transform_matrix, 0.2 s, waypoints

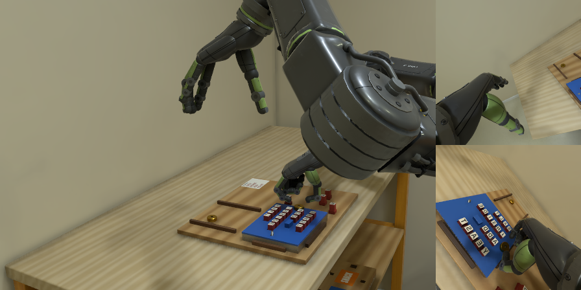R 419 -104 53, 0 -1 -100, 97 23 0, 19, tips 17 23 107, 17 71 108, 6 44 74, -10 40 66, -21 39 59. L 443 254 369, 0 0 -100, -100 0 0, 96, tips 15 12 123, 21 -106 124, 4 -106 125, -13 -107 122, -28 -104 102. Base. Camera 147 936 515, 40 -87 -27, -91 -41 -5
right matrix: -0.231 0.973 0.003 0.419 0.973 0.231 -0.009 -0.104 -0.009 0.001 -1.000 0.053; gripper: 0.019; thumb: 0.017 0.023 0.107; index: 0.017 0.071 0.108; middle: 0.006 0.044 0.074; ring: -0.010 0.040 0.066; little: -0.021 0.039 0.059
left matrix: 0.000 -1.000 -0.002 0.443 -1.000 0.000 0.000 0.254 0.000 0.002 -1.000 0.369; gripper: 0.096; thumb: 0.015 0.012 0.123; index: 0.021 -0.106 0.124; middle: 0.004 -0.106 0.125; ring: -0.013 -0.107 0.122; little: -0.028 -0.104 0.102
base: 0.000 0.000 0.000

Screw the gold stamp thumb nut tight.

right matrix: -0.231 0.973 0.004 0.419 0.973 0.231 0.005 -0.104 0.004 0.005 -1.000 0.050; thumb: 0.017 0.023 0.106; index: 0.017 0.070 0.108; ring: -0.010 0.040 0.065
left matrix: 0.000 -1.000 -0.002 0.442 -1.000 0.000 0.000 0.253 0.000 0.002 -1.000 0.369
